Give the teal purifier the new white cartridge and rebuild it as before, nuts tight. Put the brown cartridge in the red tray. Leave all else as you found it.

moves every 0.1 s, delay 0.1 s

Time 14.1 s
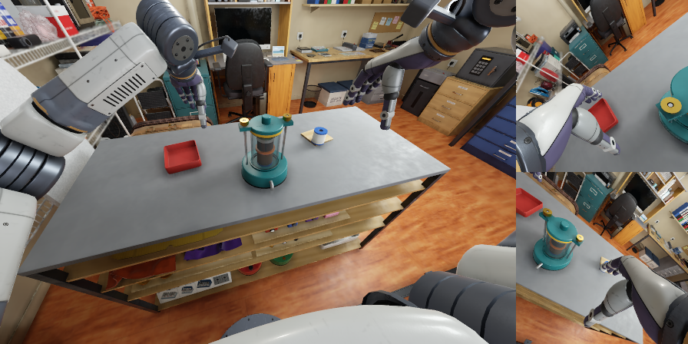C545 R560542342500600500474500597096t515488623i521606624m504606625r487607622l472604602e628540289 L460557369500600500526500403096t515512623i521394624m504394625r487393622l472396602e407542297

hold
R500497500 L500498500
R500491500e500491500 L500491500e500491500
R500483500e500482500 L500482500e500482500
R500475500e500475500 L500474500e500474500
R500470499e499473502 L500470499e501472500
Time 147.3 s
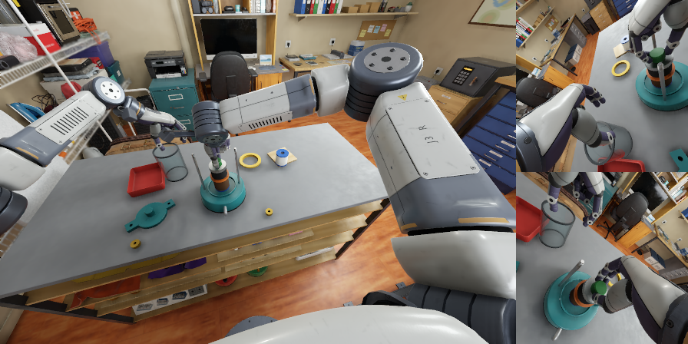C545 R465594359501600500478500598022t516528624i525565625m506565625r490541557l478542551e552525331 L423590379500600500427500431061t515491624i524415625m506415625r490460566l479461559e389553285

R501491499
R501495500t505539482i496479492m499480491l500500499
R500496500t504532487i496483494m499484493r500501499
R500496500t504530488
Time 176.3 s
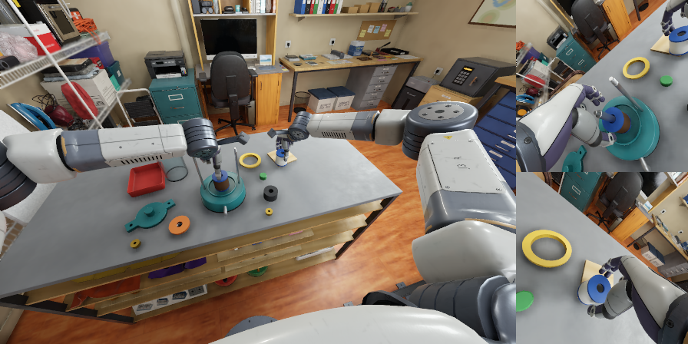C545 R528623405500600500478500598069t515505625i524589625m506588626r490540566l479539560e590546327 L465606360500600500522500402068t515494625i524411625m506412625r490460566l478461560e400543293

L501524499
L501513500
hold
hold
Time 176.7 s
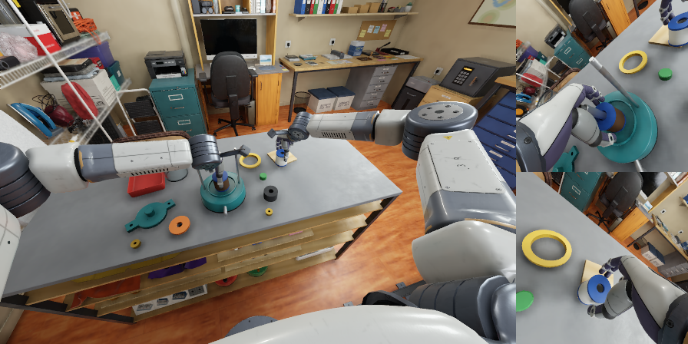C545 R528623405500600500478500598069t515505625i524589625m506588626r490540566l479539560e590546327 L466613360500600500522500402068t515494625i524411625m506412625r490460566l478461560e400547293

hold
Rt500504500i500495500m500495500 Lt500496500i500507501m500505500
hold
Rt500504500i500495500m500495500 Lm500505500
Rt500504500i500495500m500495500 Lt500497500i500505500m500505500
Rt500504500i500495500m500495500 Lt500497500i500504500m500505500
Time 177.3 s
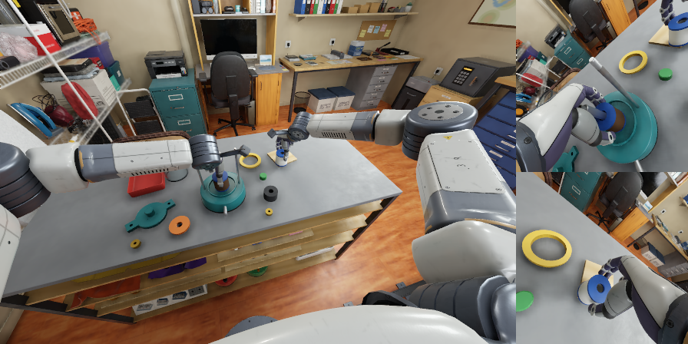C545 R528623405500600500478500598060t515509625i524583625m506583626r490540566l479539560e590546327 L466613360500600500522500402059t515491625i524418626m506417625r490460566l478461560e400547293

Rt500504500i500495500m500494500 Lt500497500i500505500m500505500
Rt500504500i500495500m500494500 Lt500496500i500499500m500505500
Rt500500499i500499500m500499500 Lt500501500m500500499
Rt500509500i499497500m500497499r500500499l500500499 Lt500493499i500504499m500503499r500500499l500500499
Rt501518498i499494499m500493498r500500497l501500497 Lt501484498i499510499m500507498r500500497l501500497
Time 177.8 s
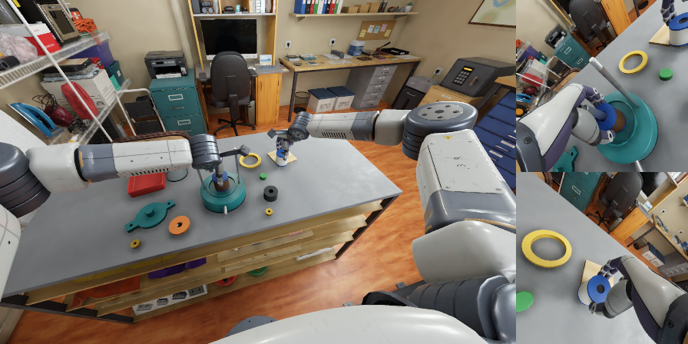C545 R528623405500600500478500598053t515511624i524579625m506578626r490540566l479539560e590546327 L465613360500600500522500402054t515489625i524419626m506420625r490460566l478461560e400547293

Rt501523497i499490499m500490497 Lt501478496i499513498m500511497
Rr500500497 Lt501480497m500511498r500500497
Rt501522496i499487498m500487497r500500497l501501497 Lt501478496i499513498m500513497r500500497l501499497
R500498499 L500497500
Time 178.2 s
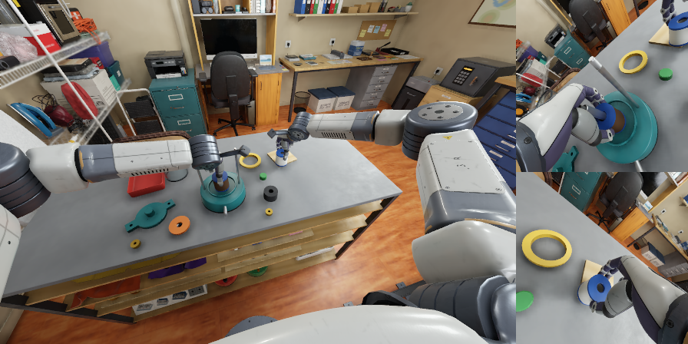C545 R528623405500600500478500598049t515514624i524578625m506578625r490540563l479539557e590546327 L465613359500600500522500402049t515486624i524422625m506421625r490460563l479461557e400547293

R500492499r500500497 L500489500r500500497
R499485499r500500497l500500498 L500479500r500500497l500500498
R498477498 L500467499e497481496
R496474496t502523496r500501497l500500498e502486498 L500461499r500499497l500500498e499478496
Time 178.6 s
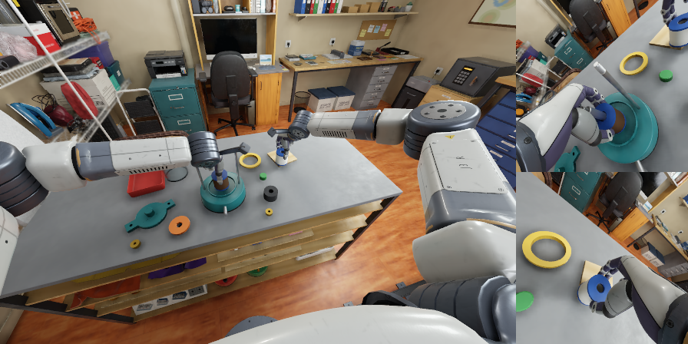C545 R528620405500600500478500598049t515514624i524578625m506577625r490540559l479540554e591545326 L465608360500600500522500402048t515486624i524423625m506422625r490460559l479460554e400543293

R493469495e501483497 L500456499e499477496
R490467493e500483497 L500456499e498477495
R485465489r499501499l500501499e500484498 L499456499r499499499l500499499e500478495
R482463486e498483498 L500457500e501478495
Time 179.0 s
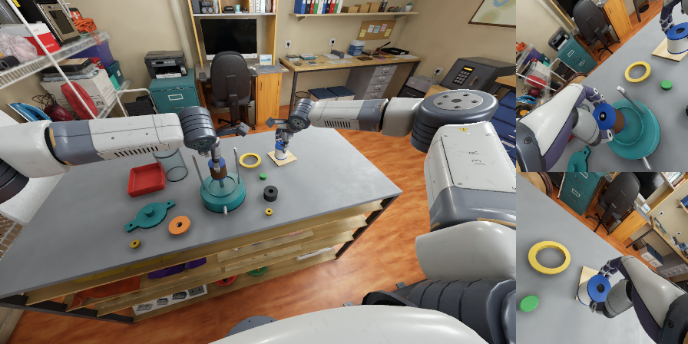C545 R525608403500600500478500598049t515514624i524578625m506577625r490541557l479540552e591538325 L465592359500600500522500402048t515486624i524423625m506422625r491459557l479460552e400535291

R479462484e496481498 L500456500e502479495
R479463484r500502499l500501499e495481498 L500457499t502478496r500499499l500499499e502480495
R479462485e494481498 L499456500e502480495
R479463485e493482498 L495458501e501481494
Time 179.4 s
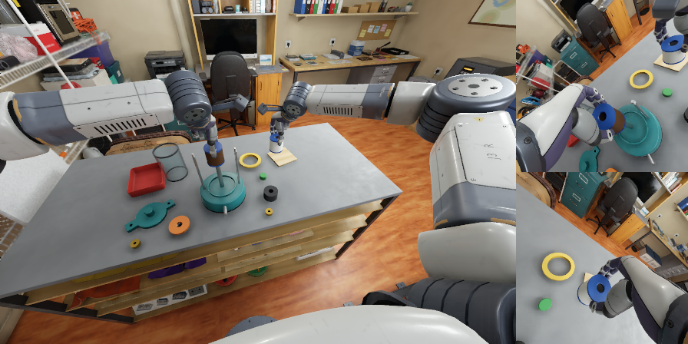C545 R518594398500600500478500598049t515514624i524578625m506577625r490542556l478541551e589531325 L465576360500600500522500402048t515486624i524423625m506422625r490458556l478459551e400527289

R479463485e492482498 L480466504e492487489
R479463484e491482498 L463475507e482495485
R478462484e490481498 L449483510e474501481
R477464484e488481498 L444489510e473505481
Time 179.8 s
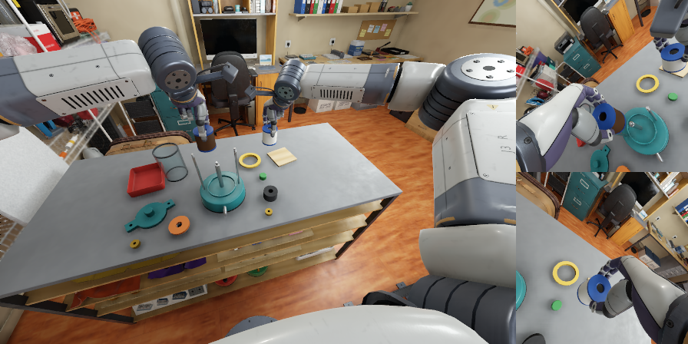C545 R510580392500600500478500598049t515514624i524578625m506577625r490543556l478542551e585524324 L456564361500600500522500402048t515486624i524423625m506422625r490458556l478458551e395524284

R476466483 L442492511e475506481
R474469481 L442494511e477508482
R472473479 L443493511e480507483
R470478478 L442494511e483507485
